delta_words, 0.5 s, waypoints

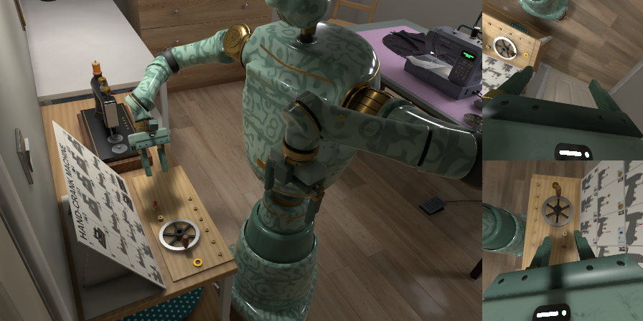R -203 758 857, 27 80 -54, -74 -18 -64, 44. L 140 558 558, 0 100 0, 64 0 -77, 110. Base. Camera 940, 4 63 77, 100 -7 0

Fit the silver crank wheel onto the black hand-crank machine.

R right 77 down 113 near 108 tipnear 3 cw 13 tipright 13 L right 0
